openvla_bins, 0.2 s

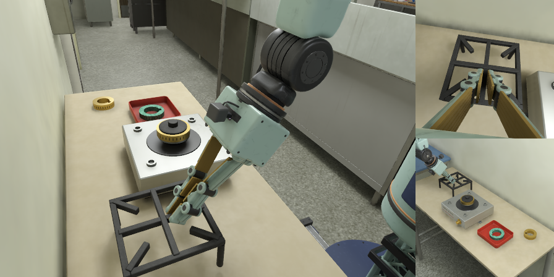R -52 136 539, -57 78 24, -39 -52 76, 10. Base. Camera 514, 5 -83 -55

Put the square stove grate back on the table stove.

129 103 121 128 128 128 0 128 128 128
